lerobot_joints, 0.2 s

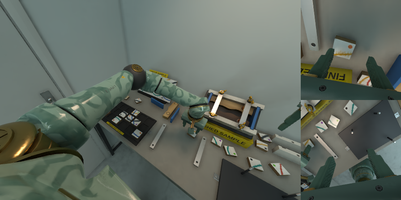R joints 127 38 -108 96 -101 109 -138, 478 -194 307, 0 1 -100, -39 -92 0, 64. L joints 98 15 -116 82 -115 70 -133, 544 62 56, 21 -2 -98, 9 100 0, 64. Torso joints 358. Base. Head 36 39. Camera 129 49 546, 63 45 -63, 58 -81 0
{"right_j1.pos": 126.7, "right_j2.pos": 38.1, "right_j3.pos": -107.8, "right_j4.pos": 96.0, "right_j5.pos": -100.8, "right_j6.pos": 108.9, "right_j7.pos": -137.9, "right_grip.pos": 58, "left_j1.pos": 98.3, "left_j2.pos": 14.7, "left_j3.pos": -115.9, "left_j4.pos": 82.5, "left_j5.pos": -115.5, "left_j6.pos": 70.0, "left_j7.pos": -132.7, "left_grip.pos": 58, "t1.pos": 358.2, "forward.pos": 0.0, "left.pos": 0.0, "turn_left.pos": 0.0, "pan.pos": 35.6, "tilt.pos": 39.1}

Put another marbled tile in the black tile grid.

{"right_j1.pos": 126.7, "right_j2.pos": 38.0, "right_j3.pos": -107.8, "right_j4.pos": 96.0, "right_j5.pos": -100.8, "right_j6.pos": 108.9, "right_j7.pos": -137.9, "right_grip.pos": 58, "left_j1.pos": 96.7, "left_j2.pos": 12.2, "left_j3.pos": -115.6, "left_j4.pos": 79.1, "left_j5.pos": -115.2, "left_j6.pos": 68.0, "left_j7.pos": -136.2, "left_grip.pos": 58, "t1.pos": 358.2, "forward.pos": 0.0, "left.pos": 0.0, "turn_left.pos": 0.0, "pan.pos": 35.6, "tilt.pos": 39.1}
